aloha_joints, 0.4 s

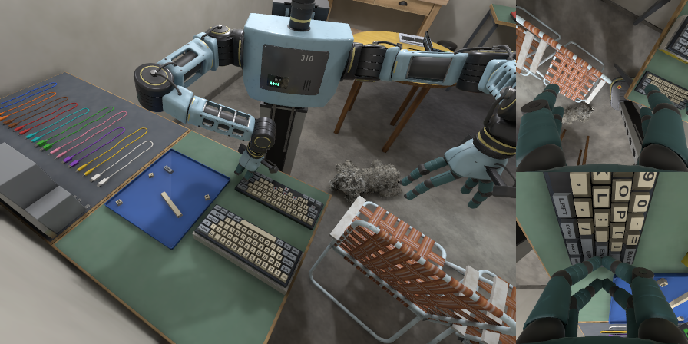R joints 88 30 -109 121 -96 87 -66, 315 -111 46, -9 -24 -97, 92 -38 1, 0, tips 19 -7 130, 19 7 131, -19 6 131, -19 -6 131. L joints 119 58 -103 86 -75 103 -62, 496 341 298, 0 0 -100, 0 -100 0, 112, tips 19 66 131, 19 -66 131, -19 -66 131, -19 66 131. Torso joints 700. Base. Camera 834 -34 688, -64 -4 -77, -13 99 6
[2.085, 1.011, -1.804, 1.501, -1.315, 1.794, -1.083, 1.00, 0.019, 0.066, 0.131, 0.019, -0.066, 0.131, -0.019, -0.066, 0.131, -0.019, 0.066, 0.131, 1.541, 0.525, -1.907, 2.111, -1.677, 1.523, -1.146, 0.00, 0.019, -0.007, 0.130, 0.019, 0.007, 0.131, -0.019, 0.006, 0.131, -0.019, -0.006, 0.131, 0.700, 0.000, 0.000, 0.000]

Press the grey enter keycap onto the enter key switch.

[2.082, 1.003, -1.805, 1.489, -1.315, 1.794, -1.088, 1.00, 0.019, 0.066, 0.131, 0.019, -0.066, 0.131, -0.019, -0.066, 0.131, -0.019, 0.066, 0.131, 1.543, 0.521, -1.923, 2.098, -1.673, 1.507, -1.156, 0.00, 0.018, 0.006, 0.124, 0.019, -0.013, 0.119, -0.019, -0.013, 0.120, -0.019, 0.014, 0.120, 0.699, 0.000, 0.000, 0.000]
